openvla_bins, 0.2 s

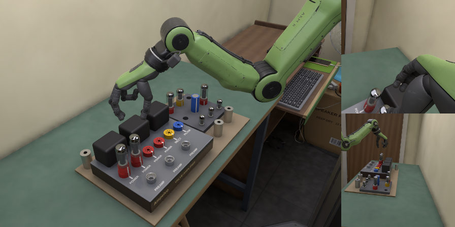R -96 2 719, -3 90 43, -100 -4 3, 38, tips 16 20 124, 24 73 125, 7 74 125, -10 40 66. Base. Camera 653, -1 -81 -58

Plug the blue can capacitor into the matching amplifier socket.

128 128 128 128 128 128 102 128 128 128 128 128 128 128 128 128 128 128 128 128 128 128
